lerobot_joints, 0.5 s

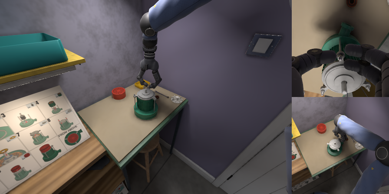R joints 140 17 -143 103 -46 43 -69, 754 -125 161, -8 2 -100, -53 -85 2, 13, tips 0 -19 159, 15 17 160, -15 17 160. Torso joints 525. Base. Head -8 36. Camera 142 -17 536, 80 -12 -59, -15 -99 0
{"j1.pos": 139.8, "j2.pos": 17.1, "j3.pos": -143.1, "j4.pos": 103.2, "j5.pos": -46.1, "j6.pos": 43.2, "j7.pos": -69.0, "grip.pos": 9, "thumb_x.pos": 0.0, "thumb_y.pos": -18.7, "thumb_z.pos": 158.9, "index_x.pos": 15.2, "index_y.pos": 16.8, "index_z.pos": 160.1, "middle_x.pos": -15.2, "middle_y.pos": 17.3, "middle_z.pos": 160.0, "t1.pos": 525.0, "forward.pos": 0.0, "left.pos": 0.0, "turn_left.pos": 0.0, "pan.pos": -8.4, "tilt.pos": 36.2}

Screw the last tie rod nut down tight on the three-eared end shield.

{"j1.pos": 141.5, "j2.pos": 14.4, "j3.pos": -146.9, "j4.pos": 103.6, "j5.pos": -39.8, "j6.pos": 44.4, "j7.pos": -122.5, "grip.pos": 9, "thumb_x.pos": 0.0, "thumb_y.pos": -18.4, "thumb_z.pos": 159.0, "index_x.pos": 15.2, "index_y.pos": 16.5, "index_z.pos": 159.8, "middle_x.pos": -15.2, "middle_y.pos": 17.2, "middle_z.pos": 160.4, "t1.pos": 525.1, "forward.pos": 0.0, "left.pos": -0.1, "turn_left.pos": 0.0, "pan.pos": -8.3, "tilt.pos": 36.2}
